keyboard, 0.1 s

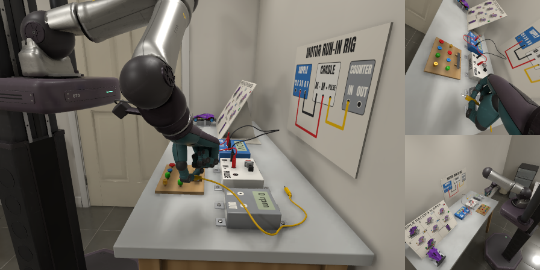R -12 225 423, 12 99 -7, 50 0 87, 0, tips 18 35 107, 19 55 109, 7 45 64, -10 43 57, -22 41 51. Base. Camera 315, 0 28 96, 100 -1 0

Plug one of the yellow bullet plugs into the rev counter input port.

> d12 r11 w4 k4 l6
